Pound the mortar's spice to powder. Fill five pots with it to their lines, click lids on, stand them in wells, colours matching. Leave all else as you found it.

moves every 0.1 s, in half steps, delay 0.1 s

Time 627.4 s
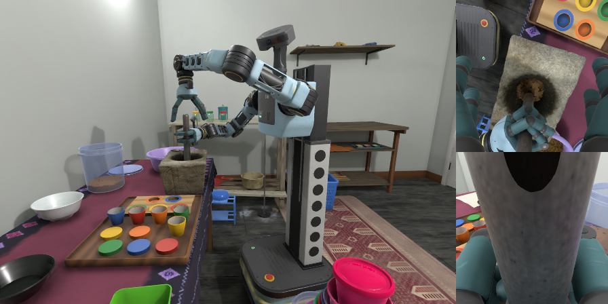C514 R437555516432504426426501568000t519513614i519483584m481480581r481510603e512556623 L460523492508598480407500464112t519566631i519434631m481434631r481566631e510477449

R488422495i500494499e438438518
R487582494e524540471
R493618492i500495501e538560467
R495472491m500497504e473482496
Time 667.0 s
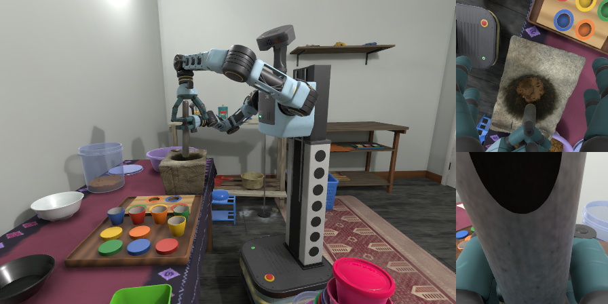C514 R438533516432505427426500568000t519513614i519483584m481480581r481510604e504547626 L459523492508598480407500464112t519566631i519434631m481434631r481566631e510477449

R470686478e560596445
R466698471m500496502e556596434
R477526476e476500478
R495408485e429434514
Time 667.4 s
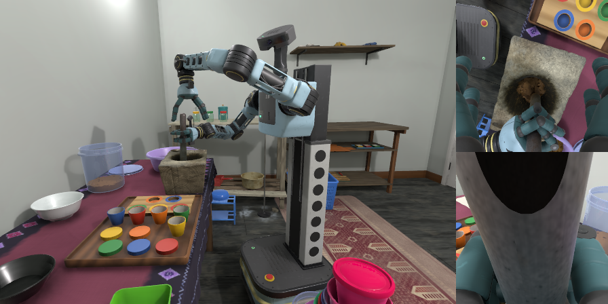C514 R433555513432504426426501568000t519513614i519483584m481479580r481510604e510559618 L460523492507598480407500464112t519566631i519434631m481434631r481566631e510477449

R499508492i500494499m500497503e487494498
R504604494e536542476
R504506494i500494500e487492500
R506390494i500494499e436432523
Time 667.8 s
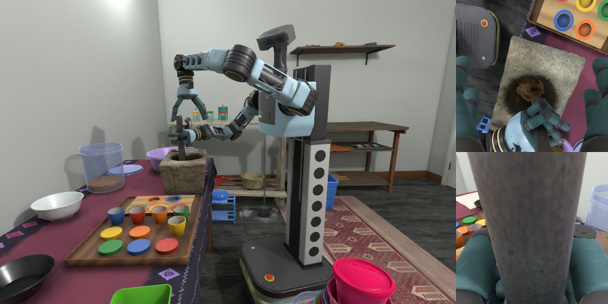C514 R432556512432504427426500568000t519513614i519483584m481479580r481510604e509559617 L460522492507598480407500464112t519566631i519434631m481434631r481566631e510477449

R502488493m500498504r500508488e482486502
R506598492e538542473
R507512489e492498494
R509396489e440438515
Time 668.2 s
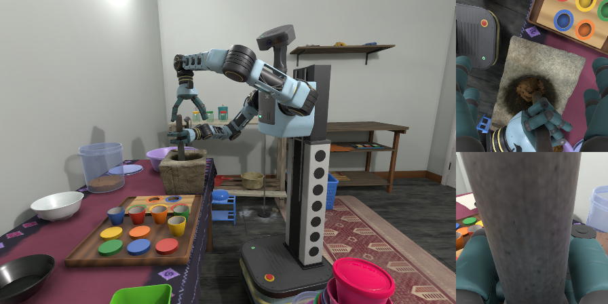C514 R432556510432505427426500568000t519513614i519483584m481480580r481510603e508559616 L460523492507598480407500464112t519566631i519434631m481434631r481566631e510477449

R504486486r500508488e480488498
R508598485e536544469
R511514482i500494500e493504490
R517394480i500494499e439446507
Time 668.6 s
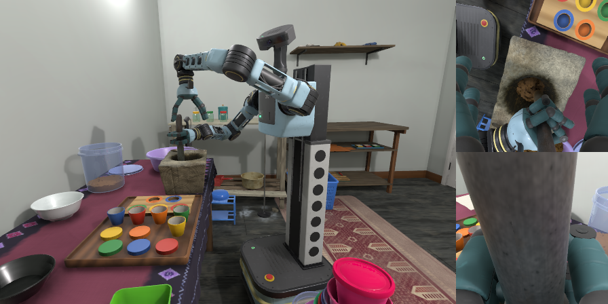C514 R432556508432505427427500568000t519513614i519483584m481480580r481510603e507559614 L460523492507598480407500464112t519566631i519434631m481434631r481566631e510477449

R515484476r500508488e484496490
R524598476e545548469
R532512481i500494500e503510491
R543394484i500494499m500497504e451454512
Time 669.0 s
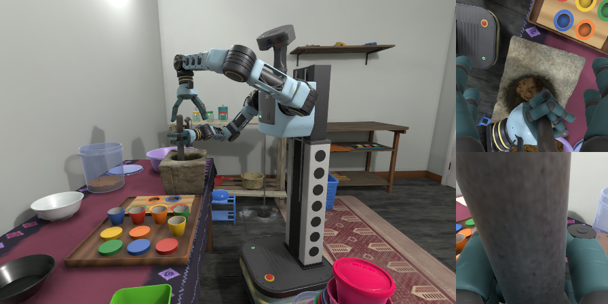C514 R434555505432505427427500568000t519513614i519483584m481480580r481510603e507560612 L460523492507598480407500464112t519566631i519434631m481434631r481566631e510477449

R546486485e503500503
R549600490e565548487
R546512506i500495501e519506515
R546390519e458446539
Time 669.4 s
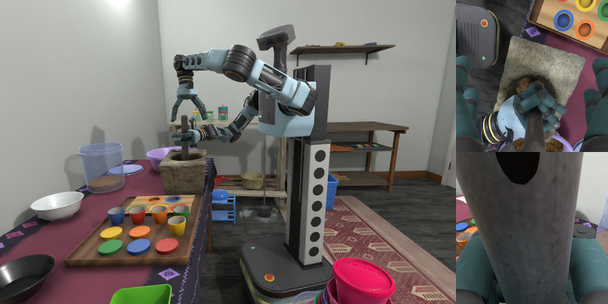C514 R440556503432505427426500568000t519513614i519483584m481480580r481510603e510562612 L460523492508598480407500464112t519566631i519434631m481434631r481566631e510477449

R536470528e502478539
R536610528e581536516
R528542527i500496501e534504529
R521390525e448436542
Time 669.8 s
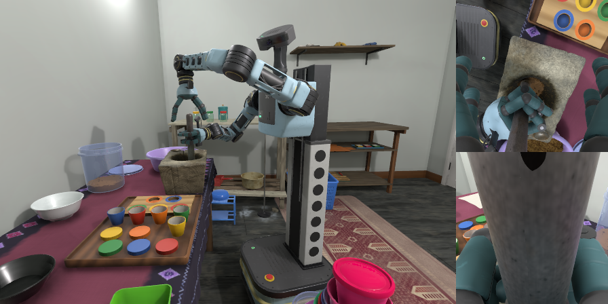C514 R446555507432504426426500568000t519513614i519483584m481480580r481510603e515562617 L460523492508598481407500464112t519566631i519434631m481434631r481566631e510477449

R507448523e472460536
R506596519e558528502
R506564517e532510515
R507400517e443434533
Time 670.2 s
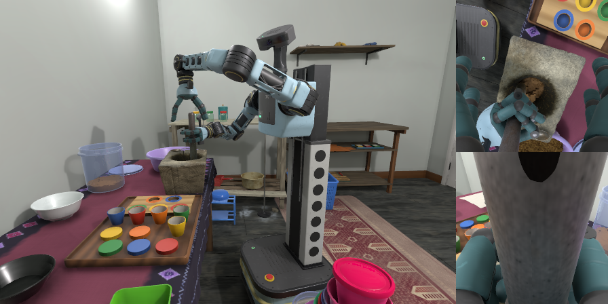C514 R446555510432504427426500568000t519513614i519483584m481480581r481510603e516560620 L459523492508598480407500464112t519566631i519434631m481434631r481566631e510477449

R502428518m500497504r500508488e450444535
R500578515e541524497
R502596514e544528500
R502432512e459450524
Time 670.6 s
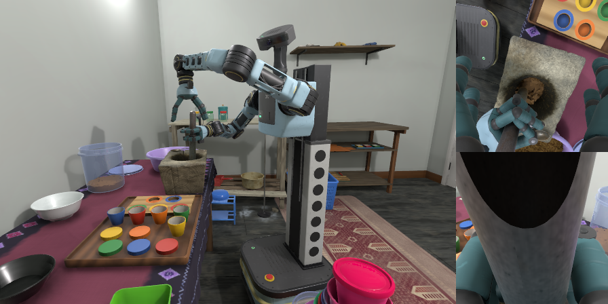C514 R446554513432504427426500568000t519513614i519483584m481480581r481510603e516559622 L459523492508598480407500464112t519566631i519434631m481434631r481566631e510478449

R502396514e431424539
R498524513m500498505r500508488e503494510
R501624510e557544488
R502508506r500508488e494488508
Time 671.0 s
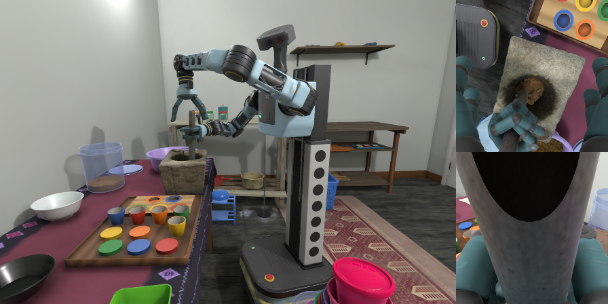C514 R445550515432505427427500568000t519513614i519483584m481479581r481510604e515557624 L459523492508598480407500464112t519566631i519434631m481434631r481566631e510478449

R508380506m500499506e426418532
R502462506e468466519
R503612503e555546480
R497584503e529528491
